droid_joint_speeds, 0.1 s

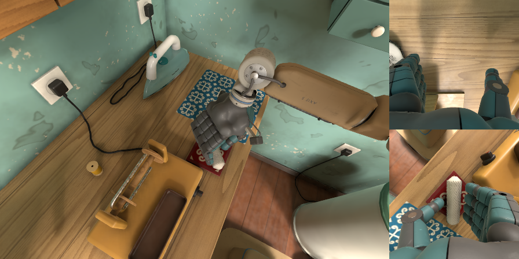R joints 9 26 85 -137 90 136, 462 -340 49, 7 30 -95, 70 67 26, 51, tips 0 -40 180, 43 37 183, 14 37 183, -14 37 183, -43 37 183. L joints 51 11 30 14 -79 92, 662 243 77, 1 0 -100, 0 -100 0, 156, tips 0 97 180, 43 -93 183, 14 -93 183, -14 -93 183, -43 -93 183. Torso joints 678. Camera 443 -73 558, 17 -48 -86, -89 -44 7

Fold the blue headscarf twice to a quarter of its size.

[-0.01, 0.10, 0.21, 0.10, 0.15, 0.14, 0.67, 0.000, 0.000, 0.000, 0.000, 0.000, 0.000, 0.000, 0.000, 0.000, 0.000, 0.000, 0.000, 0.000, 0.000, 0.000, 0.00, 0.00, 0.00, 0.00, 0.00, 0.00, 0.00, 0.000, 0.000, 0.000, 0.000, 0.000, 0.000, 0.000, 0.000, 0.000, 0.000, 0.000, 0.000, 0.000, 0.000, 0.000, 0.000]
